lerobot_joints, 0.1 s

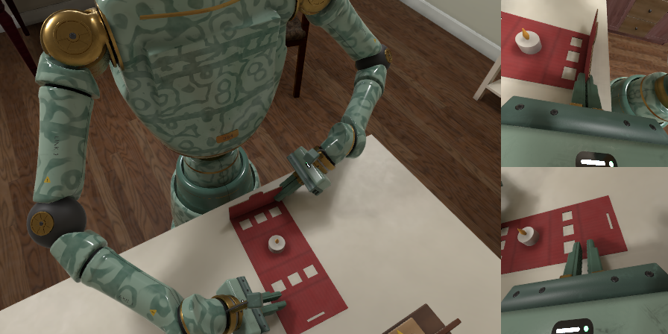R joints 58 32 -69 71 -82 61 -94, 535 -72 827, 3 81 -58, 100 -3 0, 10. L joints 18 46 -48 119 -117 59 -70, 311 60 825, -3 -82 -58, -100 3 1, 1. Torso joints 318. Base. Camera 721 -227 1594, -54 27 -80, 46 89 0
{"right_j1.pos": 58.1, "right_j2.pos": 32.0, "right_j3.pos": -69.5, "right_j4.pos": 70.6, "right_j5.pos": -82.2, "right_j6.pos": 60.7, "right_j7.pos": -94.3, "right_grip.pos": 9, "left_j1.pos": 18.2, "left_j2.pos": 45.6, "left_j3.pos": -47.6, "left_j4.pos": 119.4, "left_j5.pos": -116.5, "left_j6.pos": 58.6, "left_j7.pos": -69.7, "left_grip.pos": 1, "t1.pos": 318.2, "forward.pos": 0.0, "left.pos": 0.0, "turn_left.pos": 0.0}

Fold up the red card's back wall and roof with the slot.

{"right_j1.pos": 58.0, "right_j2.pos": 31.6, "right_j3.pos": -69.5, "right_j4.pos": 69.9, "right_j5.pos": -82.2, "right_j6.pos": 60.7, "right_j7.pos": -94.7, "right_grip.pos": 9, "left_j1.pos": 18.3, "left_j2.pos": 45.5, "left_j3.pos": -47.7, "left_j4.pos": 119.3, "left_j5.pos": -116.5, "left_j6.pos": 58.7, "left_j7.pos": -69.7, "left_grip.pos": 0, "t1.pos": 318.2, "forward.pos": 0.1, "left.pos": -0.1, "turn_left.pos": 0.0}
